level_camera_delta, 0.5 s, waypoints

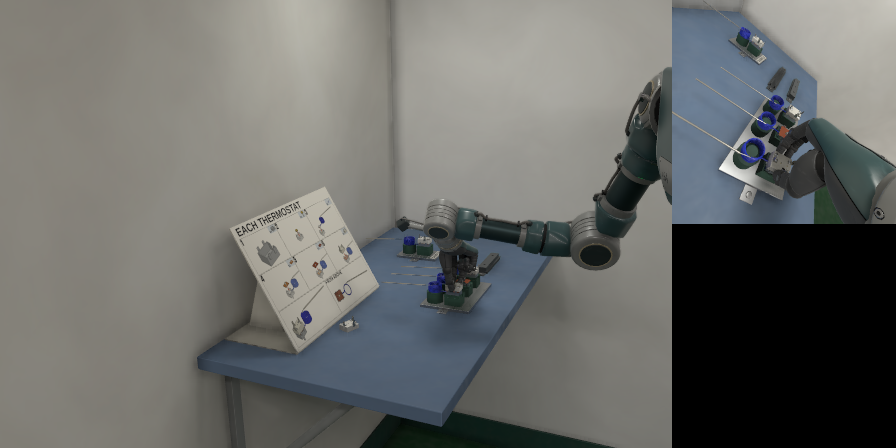R 256 582 1513, 2 100 4, 51 -5 86, 20, tips 13 29 124, 23 64 125, 6 65 126, -10 43 56, -22 41 51. Base. Camera 642, -1 27 96, 100 5 0

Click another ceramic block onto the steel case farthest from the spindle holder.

R501517500500500500485t506531487i498487495m500483493r500500500l500500500 B500500500
